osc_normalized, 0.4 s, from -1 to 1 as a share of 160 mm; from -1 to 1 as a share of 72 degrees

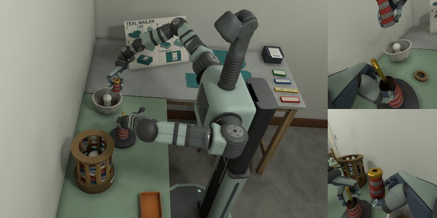R 466 -333 232, -19 74 -64, 97 26 1, 20, tips 12 17 104, 12 62 105, 5 37 53, -8 36 47. L 434 -200 117, -23 -38 -90, -87 50 1, 24, tips 13 -14 104, 12 -64 105, 5 -37 58, -8 -34 52. Base. Camera 496 928 1368, -16 -69 -70, -99 11 11

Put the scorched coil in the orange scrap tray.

[0.000, -0.002, 0.000, 0.000, 0.000, 0.000, 0.88, 0.000, 0.000, 0.000, 0.000, 0.000, 0.000, 0.000, 0.000, 0.000, 0.000, 0.000, 0.000, 0.004, 0.002, 0.164, 0.000, 0.000, 0.000, 0.77, 0.000, 0.000, 0.000, 0.000, 0.000, 0.000, 0.000, 0.000, -0.016, 0.000, 0.000, -0.015, 0.000, 0.000, 0.000]
